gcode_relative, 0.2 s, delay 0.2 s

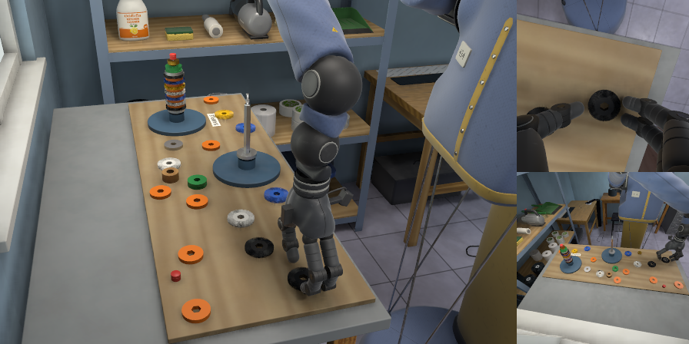R 550 273 33, 0 0 -100, -28 96 0, 60, tips 0 -42 167, 15 40 169, -15 41 169. Base. Camera 731 974 668, -11 -85 -51, -99 12 2

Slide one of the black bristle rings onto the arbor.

G91 G1 X-0.1 Y0.4 Z-7.2 A0.0 B0.0 C0.0 S46.5
M100 (index) 0.0 -3.0 -0.7
M100 (middle) 0.0 -3.1 -0.7
